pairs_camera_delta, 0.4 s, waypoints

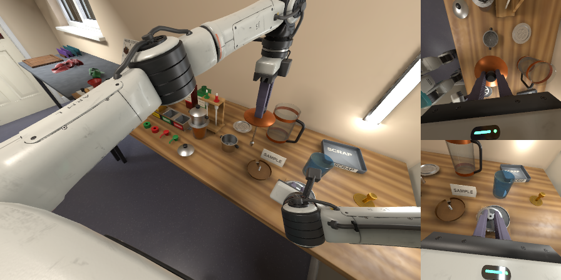R 288 162 508, 47 4 88, 79 43 -44, 19. L 165 -95 501, 3 73 68, 53 -59 61, 29. Base. Camera 531, 0 -71 -70

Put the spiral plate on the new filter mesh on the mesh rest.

R: position x=+21 y=+11 z=+8 rotation rx=-0.1 ry=+0.0 rz=+0.1 grip=-11 | L: position x=+0 y=+0 z=+0 grip=-14 | base forward=+0 left=+0 turn_left=+0.0
